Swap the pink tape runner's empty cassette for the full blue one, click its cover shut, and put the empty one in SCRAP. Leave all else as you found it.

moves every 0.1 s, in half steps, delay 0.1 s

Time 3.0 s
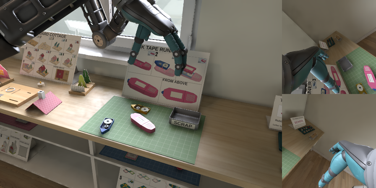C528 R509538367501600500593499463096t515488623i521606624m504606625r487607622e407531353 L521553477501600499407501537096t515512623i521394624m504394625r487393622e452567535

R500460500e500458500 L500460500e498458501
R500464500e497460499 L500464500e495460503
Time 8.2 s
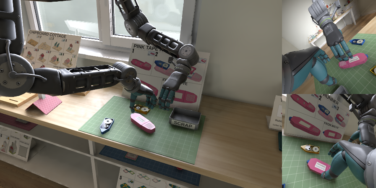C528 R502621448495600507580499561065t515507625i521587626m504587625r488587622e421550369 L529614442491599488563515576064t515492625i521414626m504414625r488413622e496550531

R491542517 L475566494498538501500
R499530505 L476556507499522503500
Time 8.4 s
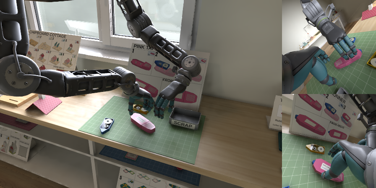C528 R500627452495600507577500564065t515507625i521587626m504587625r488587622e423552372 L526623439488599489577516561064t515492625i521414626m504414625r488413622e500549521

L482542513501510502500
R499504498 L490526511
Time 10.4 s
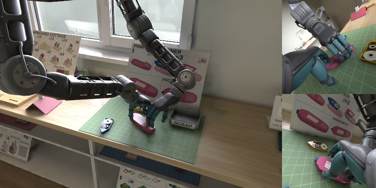C528 R500635453494599509576499565057t515510625i521583626m504583625r488583622e425552374 L520635441486598489584518552064t515492625i521414626m504414625r488413622e499550515

R501516497t500504500i500495500m500495500r500495500 L500514500
R499510498i500495500m500495500r500495500 L500516500m500500501
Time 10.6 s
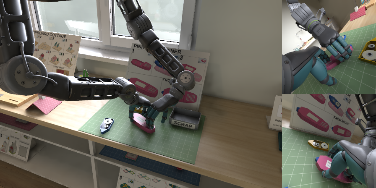C528 R500637452495600508576499565053t515512625i521580626m504580625r488581622e425553376 L519635441485598489584519552064t515492625i521413626m504413624r488413622e499550515

R500504500t500499500i500495500m500495500r500495500 L498516501i500501500
Ri500495500m500495500r500495500 Li499502500
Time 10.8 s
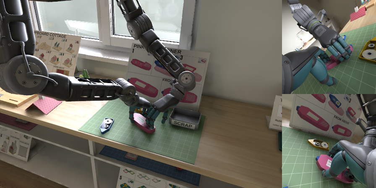C528 R501638452495600508576499565049t515513625i521577626m504577625r488578622e425553376 L520636441484598488583520551066t515492625i522412626m505412624r488413622e499549514

R498498501i500498500m500495500r500495500 Lm499503502
R497496499t500505500i500498500m500499500r500495500 Li499503500
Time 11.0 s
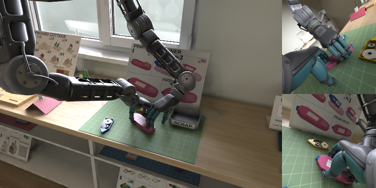C528 R501638453495600508576499565048t515511625i521575626m504575625r488575622e425553376 L520636441484598488583520551066t515493625i521412625m505412624r488413622e499549514

R497494499t501514498i500495499m500499499
R497492499t501523497i500490498m500497499r500497499 Li500504500m499504502
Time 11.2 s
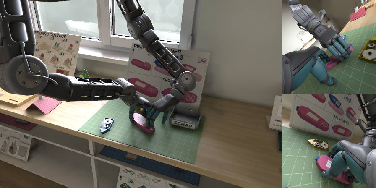C528 R501637453495600508576499565048t515512625i521575626m504575626r488573622e425553376 L520636441484598488583520551066t515493625i521412625m504412624r488413622e499549514

R498490501t502523496i500488497m500495498r500496499
R500486500t502524496i500486497m500492498r500495498
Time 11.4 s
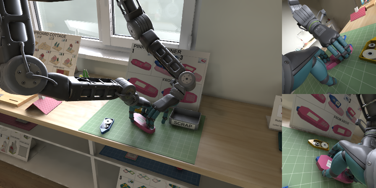C528 R500637452495600508576499565045t515514625i521575625m504575625r487574622e425553376 L520636441484598488583521551065t515493625i521413625m504412625r488413622e499549514

R501482502
R499486498 Lm499504502
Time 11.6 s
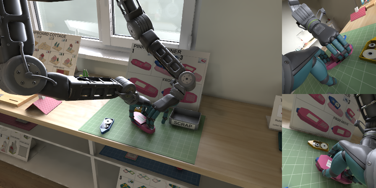C528 R501635453495600508576498565045t516514625i521574625m504574625r487573622e424553375 L520636441484598487583521551064t515493625i521414625m504413625r488413622e499549514

R497494499r501497500
Li500501500
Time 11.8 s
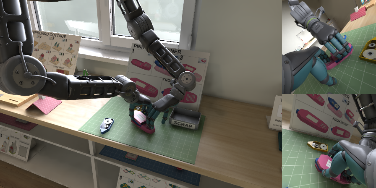C528 R501634452495600508576499565045t516514625i521574625m504573625r487572621e424552375 L520636441484598487583521551064t515493625i521414625m504413625r488413622e499549514

hold
hold
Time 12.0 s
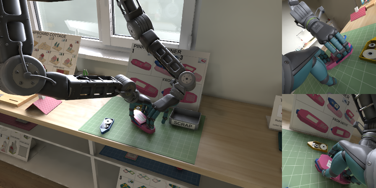C528 R501634453495600508576499565045t516514625i522574625m504573625r488573622e424552375 L520636441484598487583521551064t515493625i521415625m504413625r488413622e499549514

hold
Lm500505502
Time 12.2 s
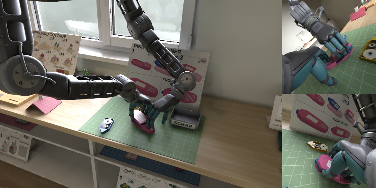C528 R501634453495600508576499565045t516514625i522574625m504573625r488573622e424552375 L520636441484598487583521551064t515493625i521415625m503413625r488413622e499549514

R496500500 Li500499500
hold
Rt500524495r500496499
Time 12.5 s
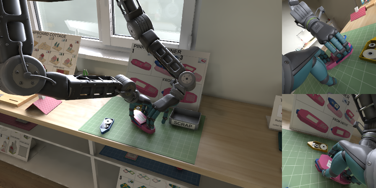C528 R500634453495600508576499565045t516514625i522574625m504573625r488573622e424552375 L520635441484598487583521551064t515493625i521415625m504413625r488413622e499549514

Lm500505501
hold
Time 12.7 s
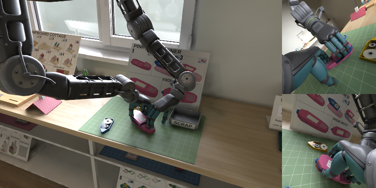C528 R500634453495600508576499565045t516514625i522574625m504573625r488573622e424552375 L520635441484598487583521551064t515493625i521414625m504413626r488413622e499549514

Lm500506501
R494488501 L496516505t500499500i500501500m500502500r500504500
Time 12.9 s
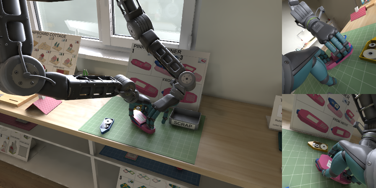C528 R500634452495600508576499565045t516514625i522574625m504573625r488573622e424552375 L520636440484598487583521551064t515493625i521414625m504413625r488413622e499549514

R485470502 Lt500492500i500505500m500503500
R467454496 L496508505t500484499i500509500m500505500
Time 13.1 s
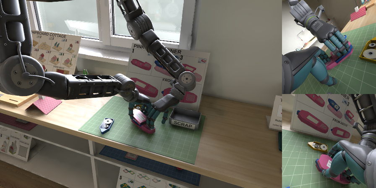C528 R500632453495600508576499565045t516514625i522574625m504573625r488573622e423552374 L520636440484598487583520551064t515492625i521414625m504413625r488415622e499549514

R450442483 L496492505t501478497i500514499m500508499
R459430462e462470441 L496480505t501481497i500515499m501510500
